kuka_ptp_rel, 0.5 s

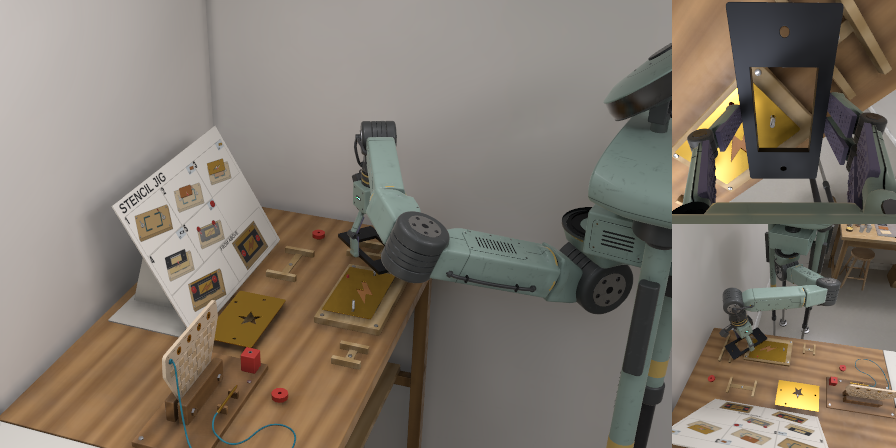R joints -51 106 79 105 71 96 -25, 692 -36 78, 0 0 -100, -53 -85 0, 84. Torso joints 570. Base. Camera -104 1495 1048, 44 -76 -47, -86 -51 1

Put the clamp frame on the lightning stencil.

PTP_REL {A1 -11.03, A2 -2.47, A3 -2.90, A4 4.32, A5 0.73, A6 2.39, A7 41.95}
GRIP(75.9)
